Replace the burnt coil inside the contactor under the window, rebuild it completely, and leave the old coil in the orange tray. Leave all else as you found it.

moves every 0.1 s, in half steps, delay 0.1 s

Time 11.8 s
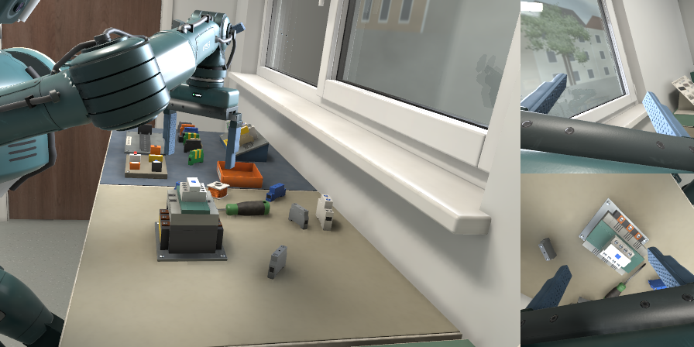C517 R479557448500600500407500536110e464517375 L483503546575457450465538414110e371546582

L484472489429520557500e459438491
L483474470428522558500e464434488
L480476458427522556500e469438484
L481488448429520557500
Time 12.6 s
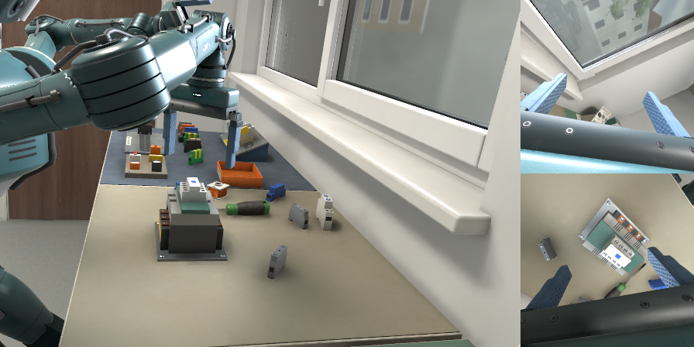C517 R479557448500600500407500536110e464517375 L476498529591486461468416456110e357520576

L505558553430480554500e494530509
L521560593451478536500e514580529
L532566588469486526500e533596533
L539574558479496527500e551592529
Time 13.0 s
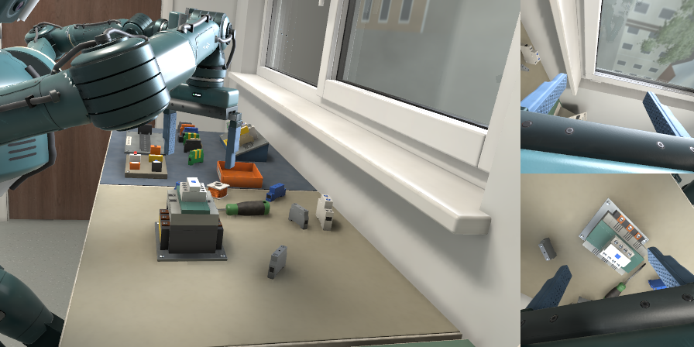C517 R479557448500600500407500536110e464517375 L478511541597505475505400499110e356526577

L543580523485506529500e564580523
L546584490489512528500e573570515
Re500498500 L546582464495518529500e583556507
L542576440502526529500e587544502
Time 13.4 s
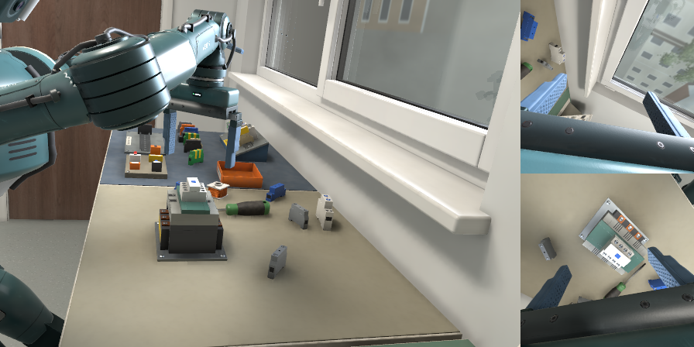C517 R479557448500600500407500536110e464517375 L488529544592523468527404509110e369544582

L537566420507532529500e598528494
L529562411510534527500e594514488
L518552406513536525500e593504482
L510546404519538523500e588492478
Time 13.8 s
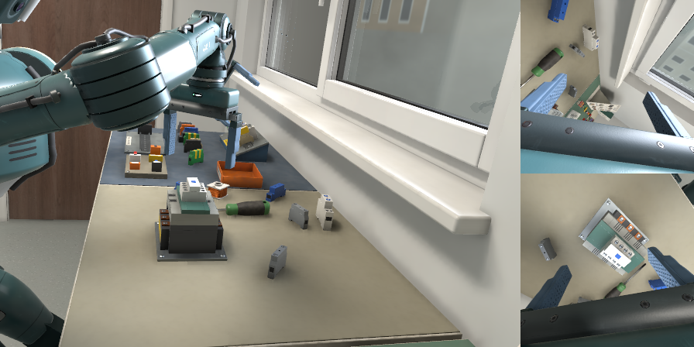C517 R479557448500600500407500536110e464517375 L496544525574544449548412494110e389551581

L503540408524538523500e587480473
L495536413525538520500e579470471
L488530422528536518500e574468467
Re500492500 L485524431530534517500e566460463
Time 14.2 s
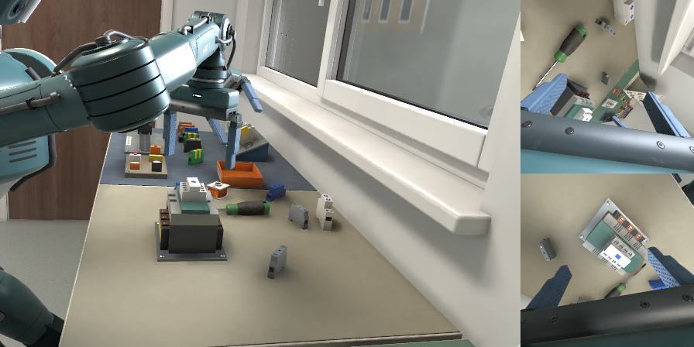C517 R479557448500600500407500536110e464518375 L496553505548565441555425463110e408547575

L481524441531534516500e557458464
L481522451533532515500e554452459
L480516461532528513500e545450459
L481512470531526511500e540450458
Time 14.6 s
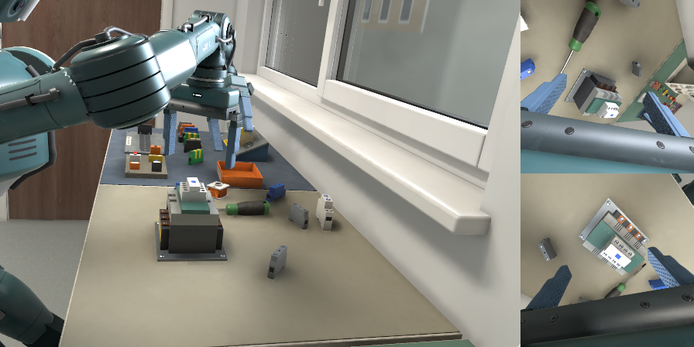C517 R479557448500600500407500536110e464517375 L492558492525583450550445433110e422537567

L481508477531524511500e532454461
L483506485530520510500e528456461
L485502491529518508500e521456463
L485500495528516506500e516460466
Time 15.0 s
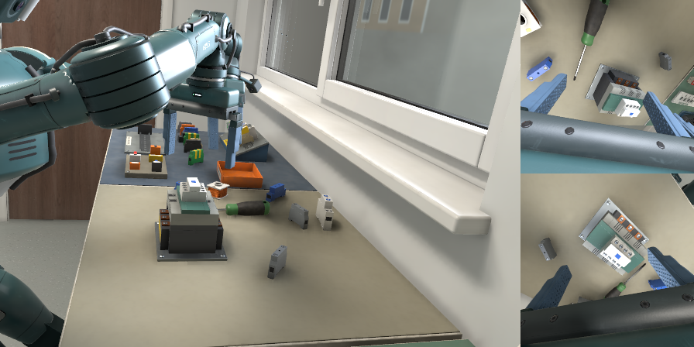C517 R479557448500600500407500536110e464517375 L488559488511594468541466415110e430527558

L487498499526514507500e514460465
L488496500523510507500e511466469
L489494502520508506500e508468471
L492494503518508505500e506472475
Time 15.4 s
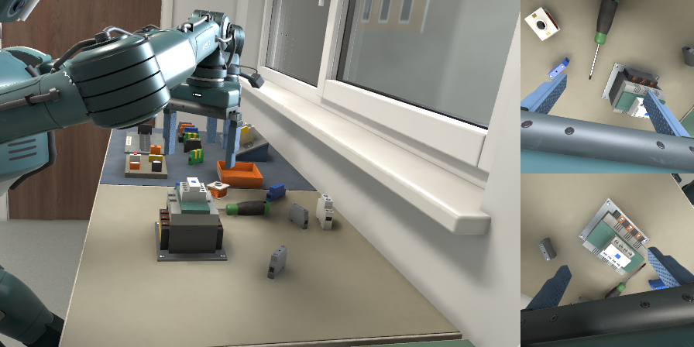C517 R479557448500600500407500536110e464517375 L485559487504599486534486407110e433519551

L493494504515506505500e503478479
L495496503514504503500e501482483
L497496502510504501500
L497496502506504501500
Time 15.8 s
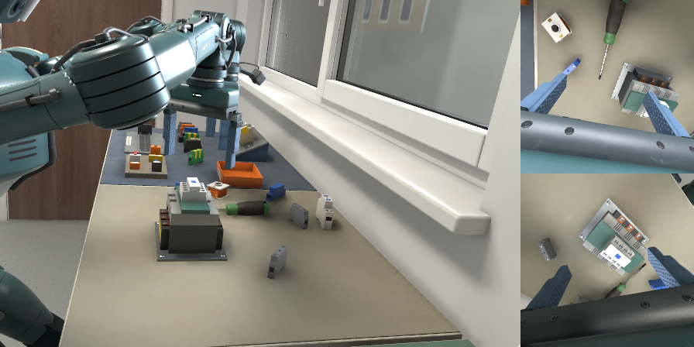C517 R479557448500600500407500536110e464517375 L484558488501600497530497405110e434513546

L497498502504502502500
hold
hold
hold
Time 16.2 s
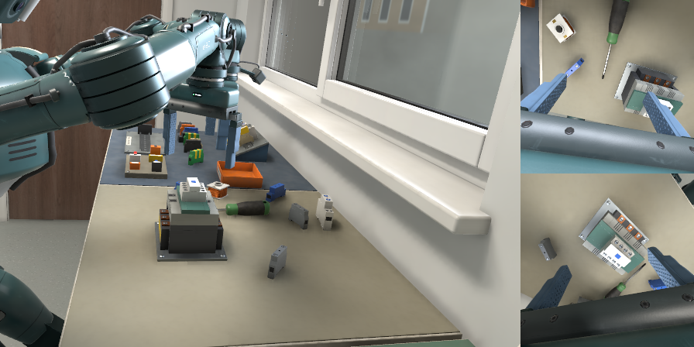C517 R479557448500600500407500536110e464517375 L483557488500600500529500404110e434512545

L511516502500500500460
L520534506500500500460
L523542507500500500460e509514499
L523540507499500498460
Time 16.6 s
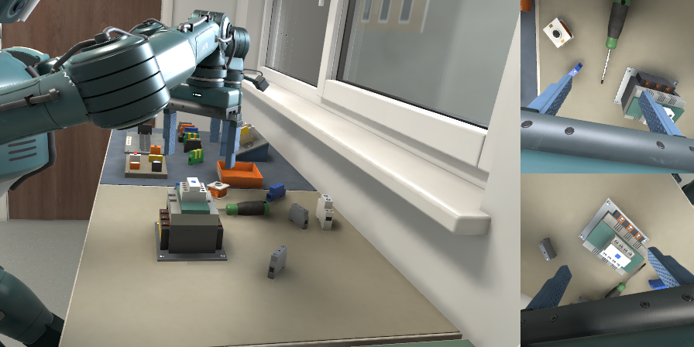C517 R479557448500600500407500536110e464517375 L486562489499600500529500404091e435514544

L523540507499500498460
L523540507502500499468
L523540507
L523540507
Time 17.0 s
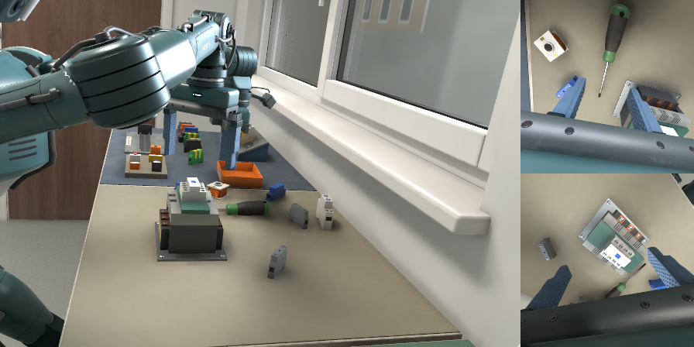C517 R479557448500600500407500536110e464517375 L491571491500600500529500404055e437518544

L523540507
L520542506
L515550505
L512558504e508520497
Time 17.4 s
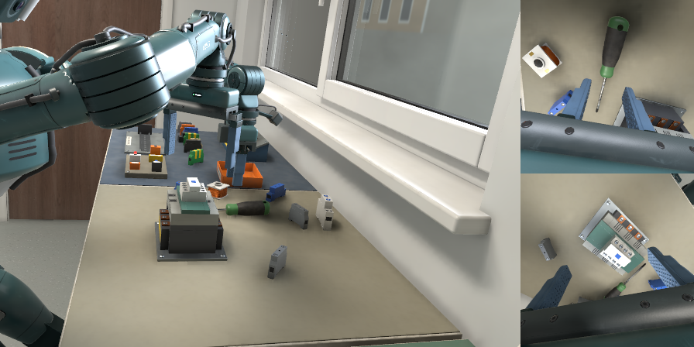C517 R479557448500600500407500536110e464517375 L496580492500600500528500404046e440523543

L507570503
L500574500
L500558500
L500534500
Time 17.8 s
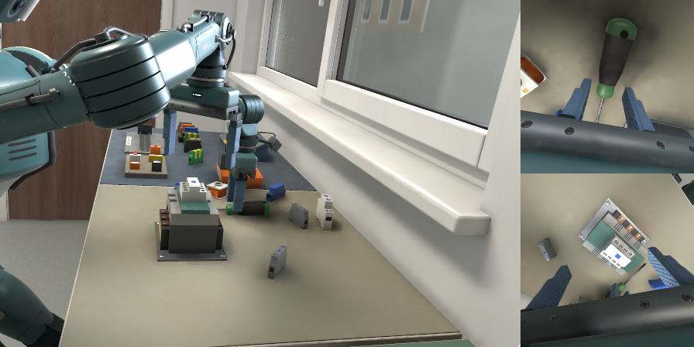C517 R479557448500600500407500536110e464517375 L497596493500600501528501404046e442529543

L500516500
hold
hold
hold
R500500500500500500460 L500498500498500501460
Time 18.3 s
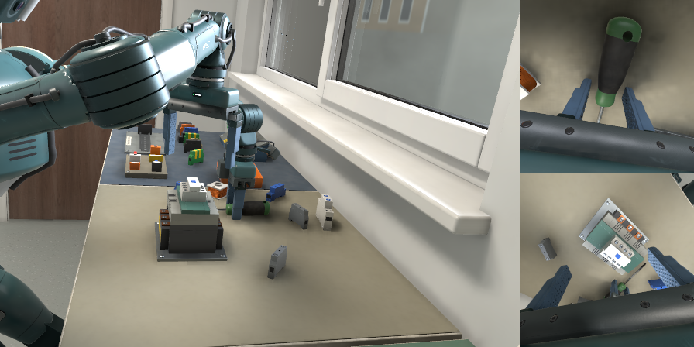C517 R479557448500600500407500536110e464517375 L497599493501600501528500404046e442532543

R500500500500500500460 L500498500498500501460
R500500500500500500460 L500500500500500500460
R500500500500500500460 L500500500500500500466
R500500500500500500466
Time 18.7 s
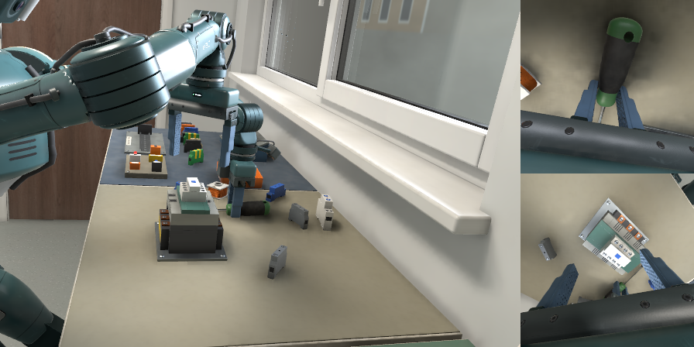C517 R479557448500600500407500536085e464517375 L497599493500600500528500404027e442532543

hold
hold
hold
hold
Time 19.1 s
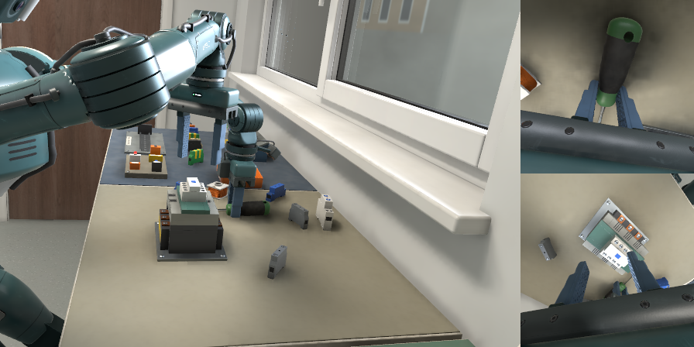C517 R479557448500600500407500536056e464517375 L497599493500600500528500404026e442532543

hold
R499502503500494500500 L500494500
R500504504500484500500 L500480500
R500506507500474500500 L500454500
R498506508500468500500 L502428499e492464498
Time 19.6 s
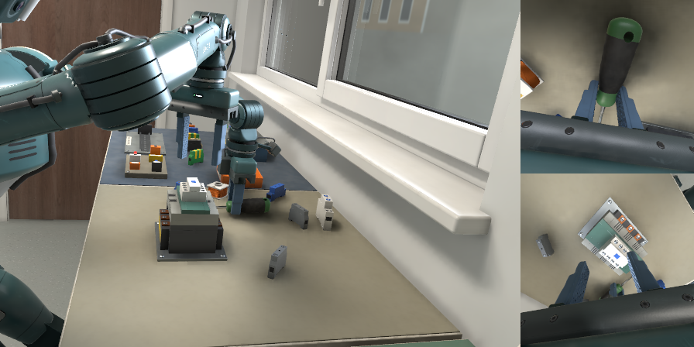C517 R479558449500600500404500528056e465518375 L497595493500600500528500404026e442531543

R498508508500464500500 L500412500e491454494
R499508510500462500500 L500402500e490454492
R500508512500462500500 L496400500e489456493
R499508510500464500500 L485402502e483458499
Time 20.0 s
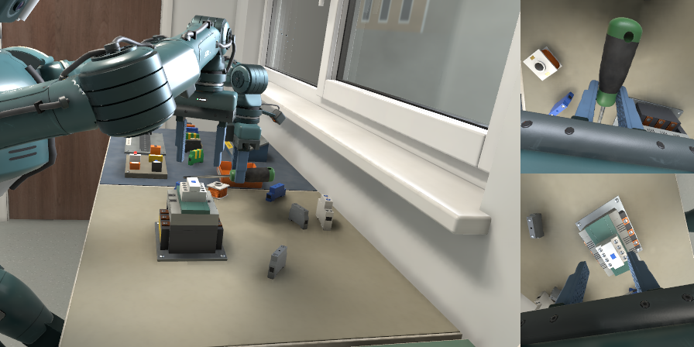C517 R478559451500600500400500501056e466520377 L497575493500600500528500404026e440522542

R498508508500468500500 L479420504502514499500e483466503
R498506508500474500500 L477448505500536500500e485480510
R499504506500482500500 L473470505500552500500
R501502502500492500500 L467478507500558500500
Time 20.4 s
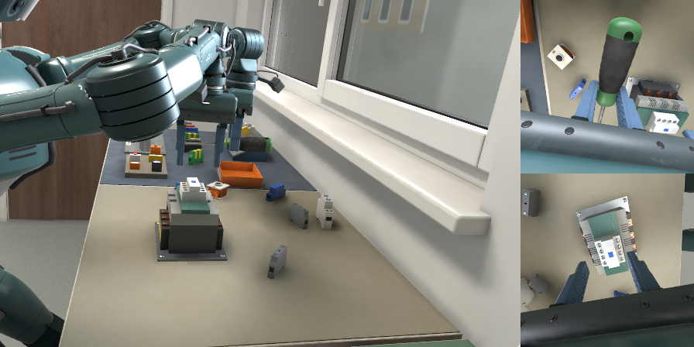C517 R478561453500600500402500478056e467521379 L492560494500600500510500401026e437515543

R500500500 L463480509500560500500
L460482509499558503500
L458484508499558503500
L458486508500558500500e479496523
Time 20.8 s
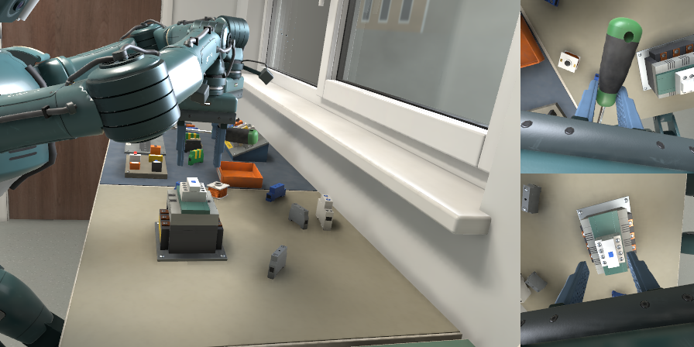C517 R478561453500600500403500476056e467522379 L484556495500600500466500406026e433515548

L459484510500558500500
L459482510500558500500
L458484508500558500500
L458486508501558502500
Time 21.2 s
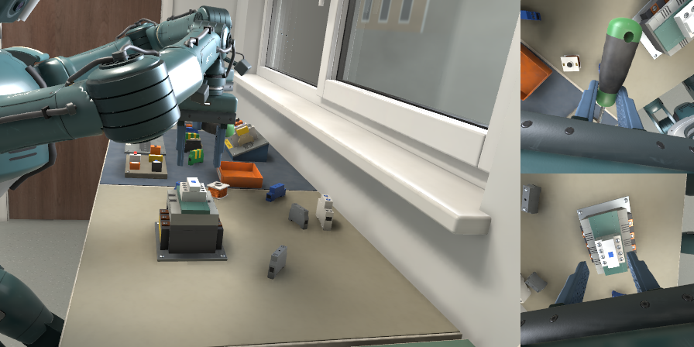C517 R478561453500600500403500476056e467522379 L474553497501600500428501431026e429515554

L459484510499558503500e481500519
L459484510498558501500e478496518
L462484507500552500500e476488515
L470488505500542500500e479486511
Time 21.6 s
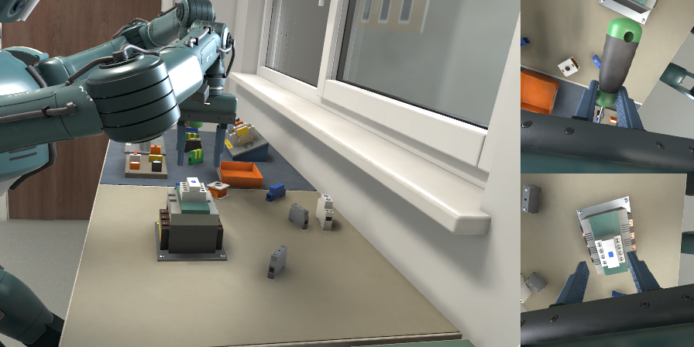C517 R478561453500600500403500476056e467522379 L465549499501600500405501468026e424516558

L481492503500526500500
L492498503501510502500
hold
L502500499500500500500
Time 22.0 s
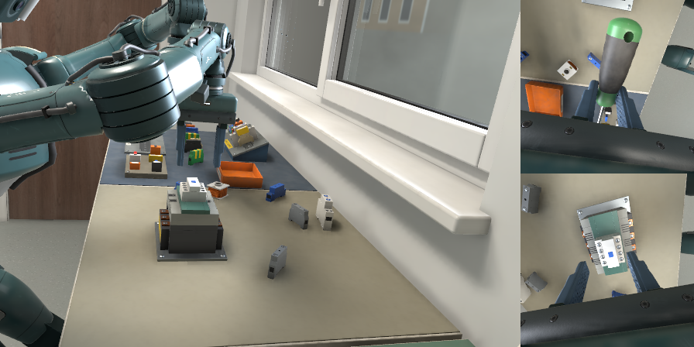C517 R478561453500600500403500476056e467522379 L462548500500600500401500484026e421514560

hold
R497506502
R490514504500498500500
R489526505
R495536503
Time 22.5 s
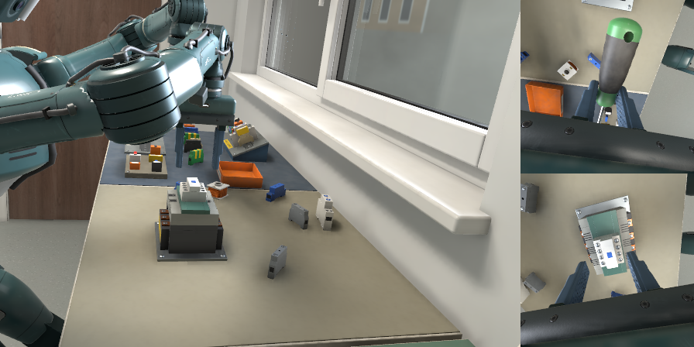C517 R477563453500600500403500476056e467522380 L462548500500600500401500484026e421514560

R500542500
R500546500
R500542500
R500530500
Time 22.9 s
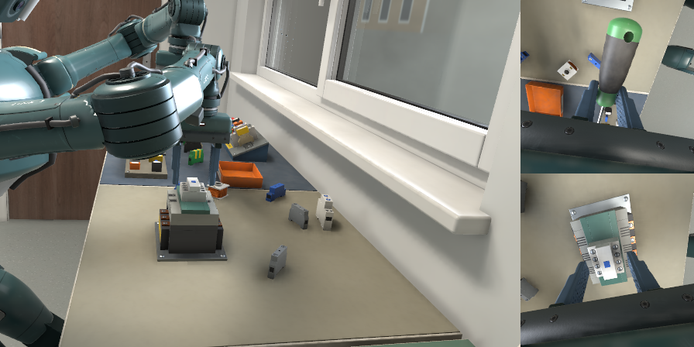C517 R476572454500600500403500475056e468527379 L462548500500600500401500484026e421514560

R500518500
hold
hold
hold
